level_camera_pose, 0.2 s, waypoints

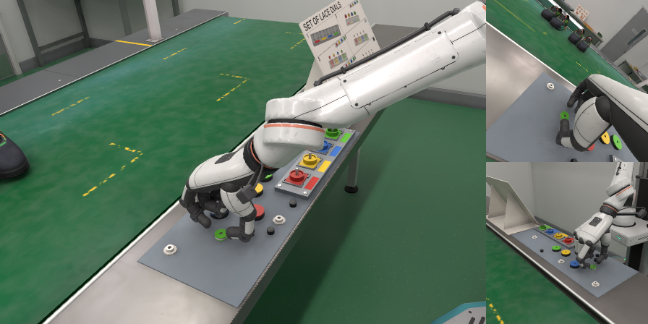R -77 540 589, -4 100 3, -85 -4 52, 19, tips 24 38 155, 24 95 156, 9 61 105, -14 57 94, -31 56 84. Camera 551, -3 55 84, 100 6 0
R481635397496600503415496552019t500500500i500500500m500500500r500500500l500500500

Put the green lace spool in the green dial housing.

R481636397496600503415496552012t500505500i500495500
